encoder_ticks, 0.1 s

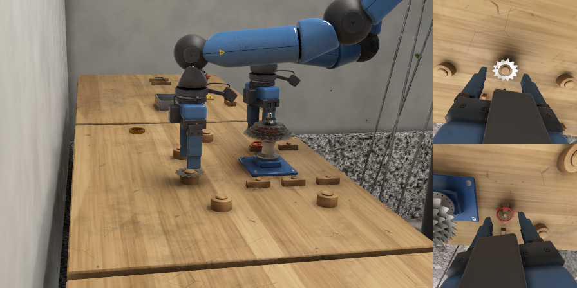R joints -17 -4 102 0 -98 2, 394 -121 51, 0 0 -100, 26 -97 0, 58. L joints -13 35 48 0 -83 12, 615 94 58, 0 0 -100, -1 -100 0, 78. Torso joints 828. Base. Camera 836 1271 430, -22 -94 -27, -97 22 3
1859,1998,3213,2050,932,2066,58,1902,2445,2598,2049,1101,2186,78,828,0,0,2048

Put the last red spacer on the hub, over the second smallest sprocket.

1859,1998,3184,2050,960,2066,58,1902,2445,2598,2049,1101,2186,78,828,0,0,2048
